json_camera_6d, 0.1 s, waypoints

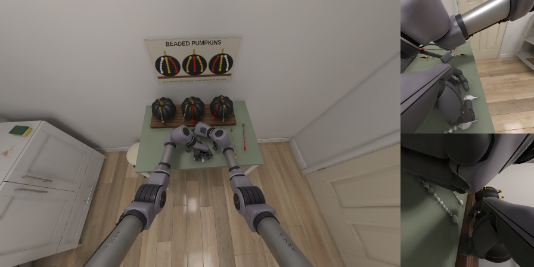R 0 -28 876, -2 -23 97, -98 -18 -6, 11, tips 16 28 109, 23 65 110, 5 43 74, -11 40 66, -27 38 59. L 17 156 788, 4 85 52, -95 19 -23, 11, tips 15 -28 109, 23 -65 110, 5 -43 74, -11 -40 66, -27 -37 60. Base. Head 0 60. Camera 1592, 0 -50 -87
{"right": {"position": [0.000, -0.028, 0.876], "rotation": [-0.188, 0.958, 0.217, -0.982, -0.178, -0.064], "gripper": 0.011, "thumb": [0.016, 0.028, 0.109], "index": [0.023, 0.065, 0.110], "middle": [0.005, 0.043, 0.074], "ring": [-0.011, 0.040, 0.066], "little": [-0.027, 0.038, 0.059]}, "left": {"position": [0.017, 0.156, 0.788], "rotation": [0.297, 0.484, -0.823, -0.954, 0.188, -0.233], "gripper": 0.011, "thumb": [0.015, -0.028, 0.109], "index": [0.023, -0.065, 0.110], "middle": [0.005, -0.043, 0.074], "ring": [-0.011, -0.040, 0.066], "little": [-0.027, -0.037, 0.060]}, "base": [0.000, 0.000, 0.000], "head": [0.002, 1.046]}

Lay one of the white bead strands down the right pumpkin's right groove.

{"right": {"position": [0.000, -0.028, 0.876], "rotation": [-0.188, 0.958, 0.217, -0.982, -0.179, -0.064], "gripper": 0.011, "thumb": [0.016, 0.028, 0.109], "index": [0.023, 0.065, 0.111], "middle": [0.005, 0.043, 0.074], "ring": [-0.012, 0.040, 0.066], "little": [-0.027, 0.038, 0.060]}, "left": {"position": [0.018, 0.162, 0.797], "rotation": [0.318, 0.470, -0.823, -0.946, 0.208, -0.247], "gripper": 0.011, "thumb": [0.015, -0.028, 0.109], "index": [0.023, -0.065, 0.110], "middle": [0.005, -0.043, 0.073], "ring": [-0.012, -0.040, 0.065], "little": [-0.027, -0.037, 0.060]}, "base": [0.000, 0.000, 0.000], "head": [-0.004, 1.049]}
